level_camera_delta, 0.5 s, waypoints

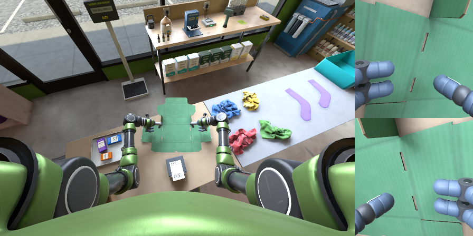R 146 865 401, -34 94 7, 93 35 -14, 39, tips 0 -29 129, 12 28 130, -12 28 131. L -163 866 397, 34 94 9, 92 -35 16, 40, tips 0 29 130, 12 -28 131, -12 -28 130. Base. Head 0 60. Camera 1735, 0 87 50, 100 0 0

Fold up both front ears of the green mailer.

R525544392496483473501t500500500i500499500m500500500 L477544392496516527501t500500500i500501500m500500500 B500500500
